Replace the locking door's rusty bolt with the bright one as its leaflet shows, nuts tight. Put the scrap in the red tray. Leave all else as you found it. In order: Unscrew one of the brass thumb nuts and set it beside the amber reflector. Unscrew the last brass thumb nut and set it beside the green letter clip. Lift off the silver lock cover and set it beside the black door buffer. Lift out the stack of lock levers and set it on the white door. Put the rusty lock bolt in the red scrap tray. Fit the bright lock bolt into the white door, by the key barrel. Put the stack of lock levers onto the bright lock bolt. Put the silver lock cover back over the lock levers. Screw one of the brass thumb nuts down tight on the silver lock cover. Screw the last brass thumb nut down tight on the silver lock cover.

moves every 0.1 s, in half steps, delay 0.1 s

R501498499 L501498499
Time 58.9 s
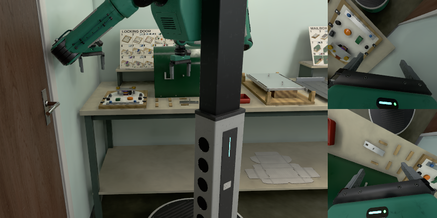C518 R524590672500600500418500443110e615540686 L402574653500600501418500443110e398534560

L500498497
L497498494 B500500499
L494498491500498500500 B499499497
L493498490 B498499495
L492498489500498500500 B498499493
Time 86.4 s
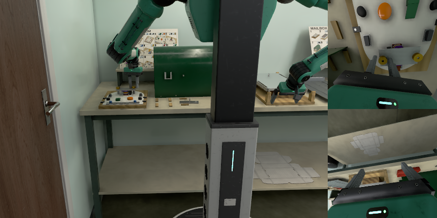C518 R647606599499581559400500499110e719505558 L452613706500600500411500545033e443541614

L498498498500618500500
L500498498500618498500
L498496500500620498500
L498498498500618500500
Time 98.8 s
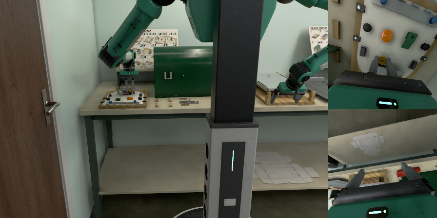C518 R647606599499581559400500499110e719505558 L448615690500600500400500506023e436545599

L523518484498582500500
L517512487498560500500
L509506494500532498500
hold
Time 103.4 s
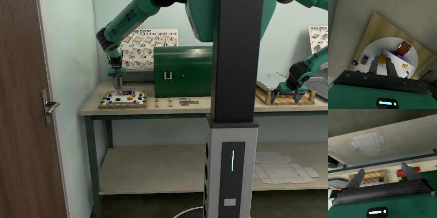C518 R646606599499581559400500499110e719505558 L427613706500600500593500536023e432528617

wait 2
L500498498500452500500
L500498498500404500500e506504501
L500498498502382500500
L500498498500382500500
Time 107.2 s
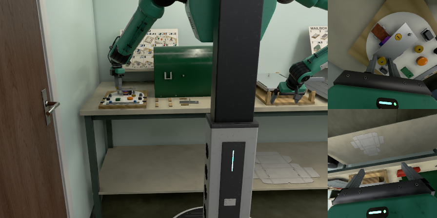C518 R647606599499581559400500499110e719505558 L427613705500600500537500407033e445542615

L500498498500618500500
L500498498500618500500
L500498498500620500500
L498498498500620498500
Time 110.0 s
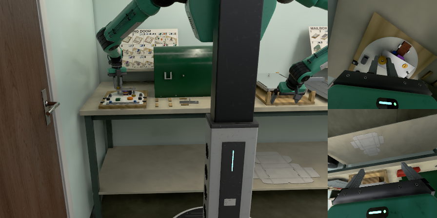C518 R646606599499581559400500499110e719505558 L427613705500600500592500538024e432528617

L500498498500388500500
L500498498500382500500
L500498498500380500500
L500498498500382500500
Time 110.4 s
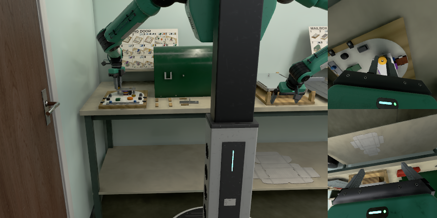C518 R646606599499581559400500499110e719505558 L427613706500600500533500594024e433530617

L500498498500382500500
L500498498500380502500
L500498498500380502500
L500498498500382500500
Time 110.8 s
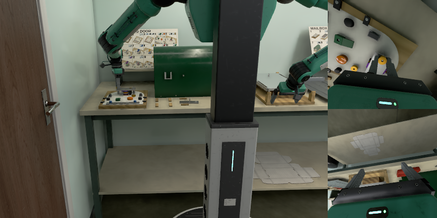C518 R646606599499581559400500499110e719505558 L427613706500600500450500587023e435533616

L500498498502382500500
L500498498502380500500e508508500
L502498498500380500500
L502498498500380500500
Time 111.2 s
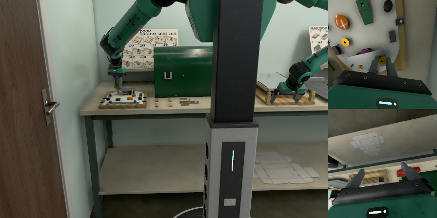C518 R646606599499581559400500499110e719505558 L427613706500600500402500519023e437535616

L502498498500382500500
L502498498500382500500
L502498498500382500500
L502498498500382500500
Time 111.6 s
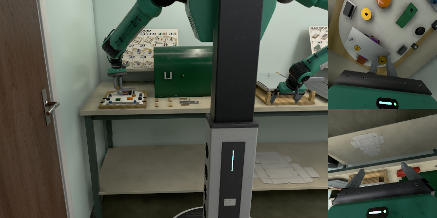C518 R646606599499581559400500499110e719505558 L427613706500600500422500438023e440538615

L502498498500382500500
L502498498500380500500
L502498498500380500500e516512503
L504498499500382500500
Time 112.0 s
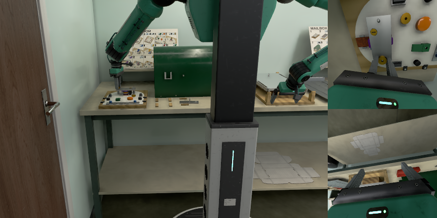C518 R646606599499581559400500499110e719505558 L427613705500600500485500401023e443541615

L504498499500382500500
L504498499500382500500
L504498499500380500500
L504498499500388500510
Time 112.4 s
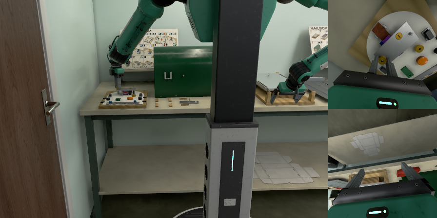C518 R646606599499581559400500499110e719505558 L427613705500600500573500431023e448545616

L504498499500430500500
L504498499500474500500
hold
L500498498500508500500
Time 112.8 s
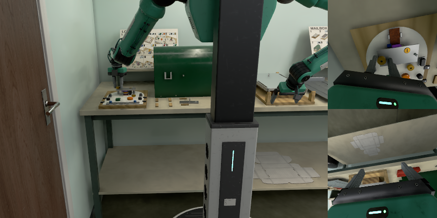C518 R647606599499581559400500499110e719505558 L427613705500600500595500467033e451546616

L498498498500548500500
L498498498500592500500e476484499
L498498498500614498500
L498496498500618498500
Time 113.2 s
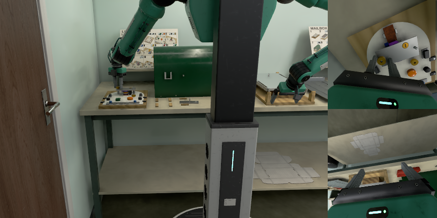C518 R647606599499581559400500499110e719505558 L427613705500600500579500439033e448545616

L498498498500618498500
L500498498500618500500
L498498498500618500500
L500498498500620498500
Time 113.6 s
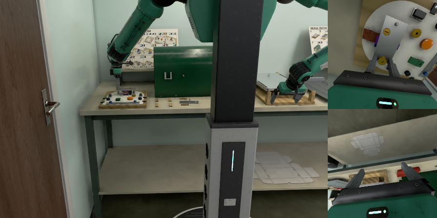C518 R646606599499581559400500499110e719505558 L427613705500600500506500400033e444542615

L500498498500618498500
L498496498500618498500e481480502
L498496498500618500500
L498498498500618500500
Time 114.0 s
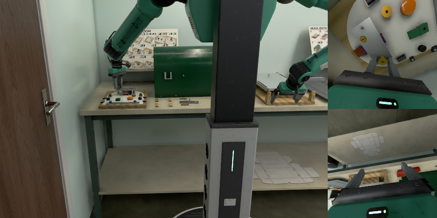C518 R646606599499581559400500499110e719505558 L427613706500600500428500431033e440538615

L502500498500618498500
L500498498500620500500
L498496498500620500500
L498496498500618500500
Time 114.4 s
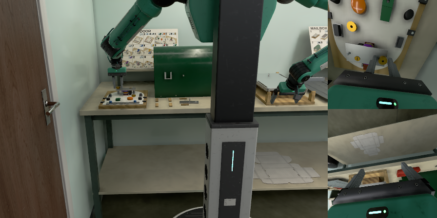C518 R646606599499581559400500499110e719505558 L427613706500600500400500510033e437535615

L500498498500618500500
L500498498500618500500
L500498498500618500500e490480508
L498498498500618498500
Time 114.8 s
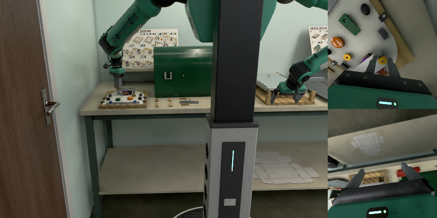C518 R646606599499581559400500499110e719505558 L427613706500600500451500587033e434532616

L500498498500620498500
L500498498500618500500
L500498498500618500500
L498498498500620500500
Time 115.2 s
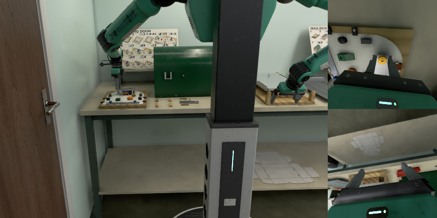C518 R646606599499581559400500499110e719505558 L427613706500600500524500597033e433530617

L498496498500620500500
L500496498500610500500
L500498498500572500500
hold
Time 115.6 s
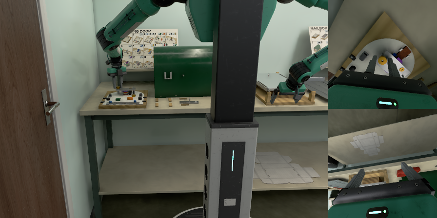C518 R646606599499581559400500499110e719505558 L427613706500600500588500547033e432528617

hold
hold
L500498498500498498481
L500498498500490500500
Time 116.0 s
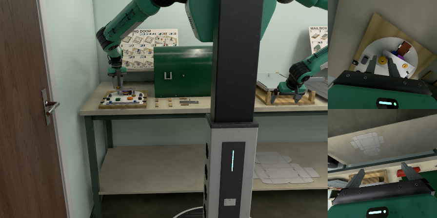C518 R646606599499581559400500499110e719505558 L427613706500600500593500536033e432527617

L501498496500452500500
L501498496500410500500
L501498496500388500500
L501498496500382500500e506506501
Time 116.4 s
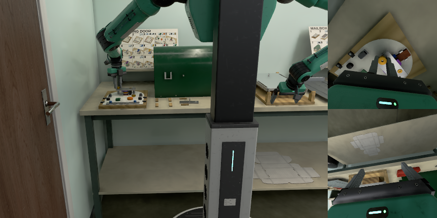C518 R646606599499581559400500499110e719505558 L427613706500600500569500572023e433528617

L500498498500382502500
L500498498500382502500
L502498498500382500500
L502498498500380500500
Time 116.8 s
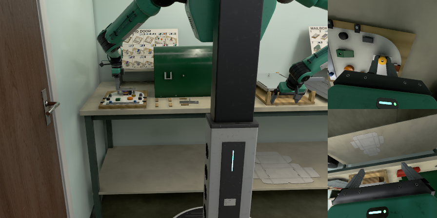C518 R646606598499581559400500499110e719505558 L427613706500600500491500600023e434530617

L502498498500380500500
L502498498500380500500
L502498498500382500500
L502498498500382500500
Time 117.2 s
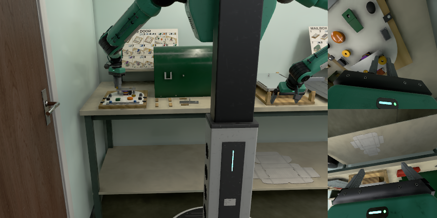C518 R646606599499581559400500499110e719505558 L427613705500600500413500549023e436534616

L502498498500382500500
L502498498500380500500e512510502
L502498498500380500500
L502498498500382500500
